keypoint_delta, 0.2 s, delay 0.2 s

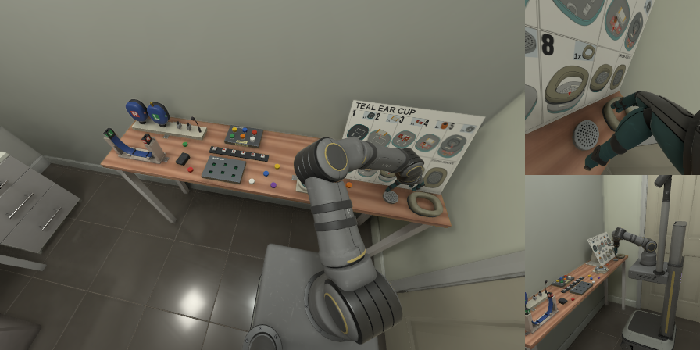R 499 639 368, -1 100 0, 99 1 12, 81, tips 13 -10 103, 20 86 105, 5 88 105. Base. Camera 1475, 0 83 55, 100 0 0

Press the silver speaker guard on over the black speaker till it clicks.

R498523500517500502488498499t500510501i500497500m500490500 B500500500
